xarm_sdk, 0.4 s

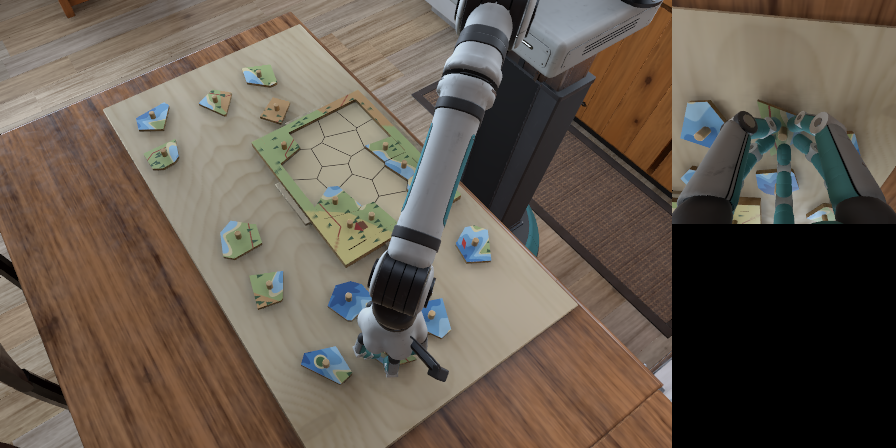R 665 416 40, 0 0 -100, 65 -76 0, 24, tips 0 -20 147, 19 -6 147, 12 16 147, -12 16 146, -19 -6 147. Base. Camera 893 624 907, -28 -45 -85, -83 55 -1
arm.set_servo_cartesian([665.2, 416.2, 40.0, 179.8, 0.1, 40.4])
arm.set_gripper_position(128)
arm.move_thumb(0.0, -19.6, 146.6)
arm.move_index(19.4, -6.4, 146.7)
arm.move_middle(11.6, 16.0, 146.5)
arm.move_ring(-11.8, 16.4, 146.3)
arm.move_little(-19.0, -6.2, 146.8)
base.move(0.0, 0.0, 0.0)

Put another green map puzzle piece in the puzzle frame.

arm.set_servo_cartesian([665.3, 416.1, 36.7, 179.8, -0.1, 40.3])
arm.set_gripper_position(102)
arm.move_thumb(0.0, -15.6, 146.6)
arm.move_index(15.4, -5.4, 146.7)
arm.move_middle(9.6, 13.0, 146.5)
arm.move_ring(-9.8, 13.4, 146.3)
arm.move_little(-15.0, -5.2, 146.8)
